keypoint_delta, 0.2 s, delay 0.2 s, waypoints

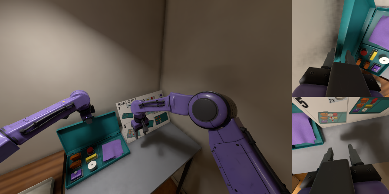R -34 505 433, 0 100 0, 84 -1 55, 50. L -362 417 477, -23 90 36, 50 43 -75, 36. Base. Camera 1425, 0 47 88, 100 0 0

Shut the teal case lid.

R501499499498501500498501500 L544502431485492525489480519 B500500501
